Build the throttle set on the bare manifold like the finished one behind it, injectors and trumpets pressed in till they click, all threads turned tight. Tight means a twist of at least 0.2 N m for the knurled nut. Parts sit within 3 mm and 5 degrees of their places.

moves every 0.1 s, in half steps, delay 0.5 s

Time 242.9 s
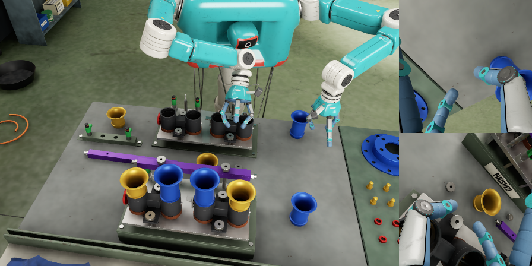C543 R529692468490573432401501515033t500477623i596500609m500523623r408500612e469626491 L604698471500600500400500497034t500524623i596500609m500477623r404500609e660629514

R517498506r496500496
R516498488r499500499
R515496470r499500499e507494500
R525496460e519494501
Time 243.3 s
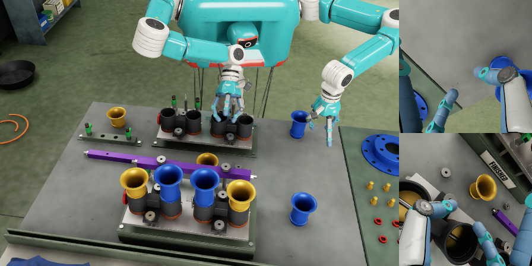C543 R523693475490573432401500515033t500477623i596500609m500523623r409500613e465626491 L604698471500600500400500497034t500524623i596500609m500477623r404500609e660629514

R537494456r502500502
R526496462r506500506
R502500471r508500509
R487500486r505500505
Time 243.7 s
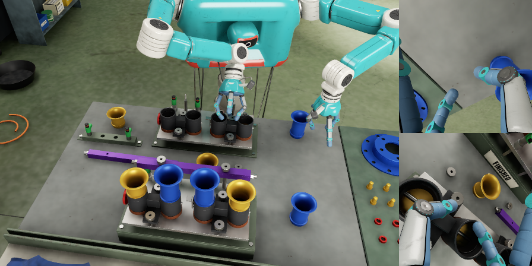C543 R526693475490573433401499514033t500477623i596500609m500523623r402500607e468626491 L604698471500600500400500497034t500524623i596500609m500477623r404500609e660629514

R483496498r501500501
R484496516
R482498533
R472498544r499500499
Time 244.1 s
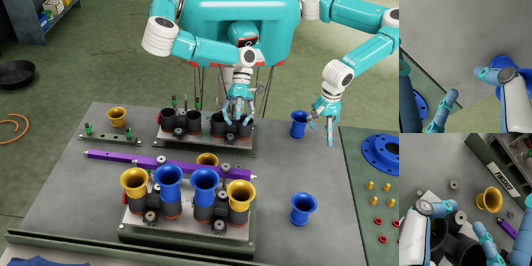C543 R532693467490574433401500515033t500477623i596500609m500523623r401500606e471626491 L604698471500600500400500497034t500524623i596500609m500477623r404500609e660629514

R464500546r496500497
R475500540r489500492
R496498530r487500490
R511496515r492500493
